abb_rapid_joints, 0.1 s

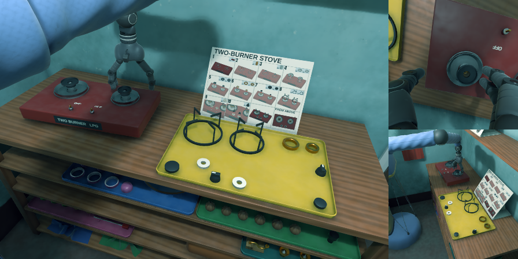R joints 100 17 -114 85 -69 11 51, 841 -29 152, -1 1 -100, -30 95 1, 129, tips 0 -77 177, 15 75 178, -15 75 178. Torso joints 750. Base. Camera 14 -562 677, 75 24 -61, 33 -94 5
MoveAbsJ [99.7,17.3,-114.3,85.4,-68.9,11.3,50.9], vmax, fine, tool0;
g_MoveTo 129.3;
Set_thumb [0.0,-77.2,176.8];
Set_index [15.2,74.7,178.1];
Set_middle [-15.2,74.5,178.3];
Set_torso [750.2];
Set_base [0.0,0.0,0.0];

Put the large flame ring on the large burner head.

MoveAbsJ [101.0,21.2,-115.5,86.9,-68.7,11.9,47.9], vmax, fine, tool0;
g_MoveTo 114.2;
Set_thumb [0.0,-71.3,176.9];
Set_index [15.2,63.2,178.2];
Set_middle [-15.2,63.1,178.3];
Set_torso [748.9];
